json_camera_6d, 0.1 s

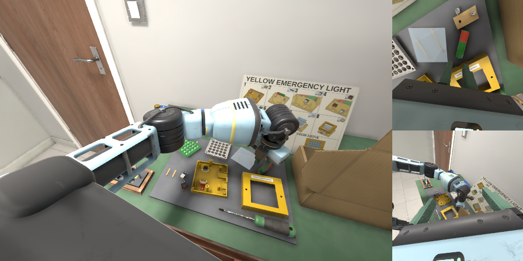R 311 -26 130, -56 -23 80, 63 -74 23, 110. L 237 125 556, 4 73 68, 56 55 -62, 24. Base. Camera 1416, 0 -75 -66
{"right": {"position": [0.311, -0.026, 0.130], "rotation": [-0.540, -0.629, -0.560, 0.627, -0.744, 0.231], "gripper": 0.110}, "left": {"position": [0.237, 0.125, 0.556], "rotation": [0.826, -0.412, 0.384, 0.562, 0.548, -0.620], "gripper": 0.024}, "base": [0.000, 0.000, 0.000]}

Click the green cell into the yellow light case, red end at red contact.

{"right": {"position": [0.311, -0.026, 0.130], "rotation": [-0.540, -0.628, -0.560, 0.626, -0.744, 0.231], "gripper": 0.110}, "left": {"position": [0.240, 0.127, 0.560], "rotation": [0.828, -0.409, 0.382, 0.558, 0.548, -0.623], "gripper": 0.024}, "base": [0.000, 0.000, 0.000]}
